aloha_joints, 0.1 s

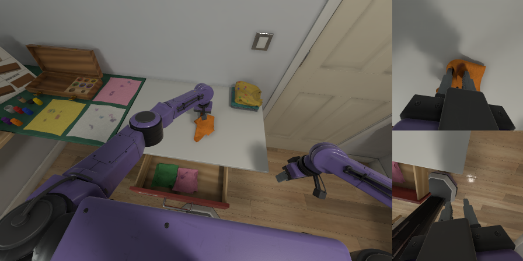R joints 75 92 81 131 -74 -82 43, 332 -323 906, -4 13 -99, 33 -93 -14, 28. L joints 72 -4 88 26 -80 -79 55, 659 53 840, 14 0 -99, -1 -100 0, 27. Torso joints 817. Base. Head 9 57. Camera 119 10 1520, 53 8 -84, 15 -99 0
[1.258, -0.069, 1.542, 0.462, -1.393, -1.387, 0.965, 0.28, 1.317, 1.614, 1.411, 2.291, -1.297, -1.429, 0.747, 0.30, 0.817, 0.000, 0.000, 0.000, 0.150, 1.000]

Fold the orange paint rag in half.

[1.290, -0.003, 1.542, 0.594, -1.380, -1.443, 1.083, 0.29, 1.322, 1.590, 1.415, 2.275, -1.291, -1.439, 0.755, 0.30, 0.817, 0.000, 0.000, 0.000, 0.149, 0.999]
